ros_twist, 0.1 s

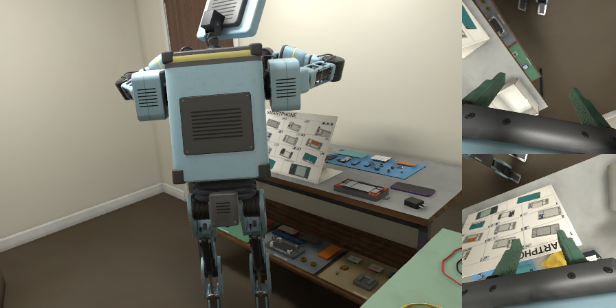R 384 -199 327, 0 1 -100, 79 62 0, 60. L 401 163 364, 0 0 -100, 0 100 0, 110. Base. Camera -1404 -126 613, 96 7 -29, 4 -100 -9

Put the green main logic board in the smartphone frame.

right_twist: {linear: {x: -0.003, y: -0.046, z: -0.001}, angular: {x: 0.00, y: 0.00, z: 0.00}}
right_gripper: {position: 0.060}
left_twist: {linear: {x: 0.000, y: 0.000, z: 0.000}, angular: {x: 0.00, y: 0.00, z: 0.00}}
left_gripper: {position: 0.110}
cmd_vel: {linear: {x: 0.000, y: 0.000}, angular: {z: 0.00}}
